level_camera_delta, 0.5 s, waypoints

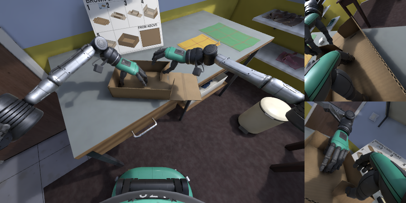R 36 359 452, -53 82 21, -77 -57 30, 55, tips 16 12 124, 21 81 125, 4 82 125, -13 82 121, -27 85 109. L -96 422 399, 3 100 1, -100 3 3, 96, tips 15 11 122, 21 -106 124, 4 -106 125, -13 -107 121, -28 -104 102. Base. Head 0 44. Camera 1217, 0 83 56, 100 0 0

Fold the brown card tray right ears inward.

R485501510500500500499t500501501i500499500m500500500r500499500 L499507499499500501491t500497501i500499499m500505501r500500500l500500500
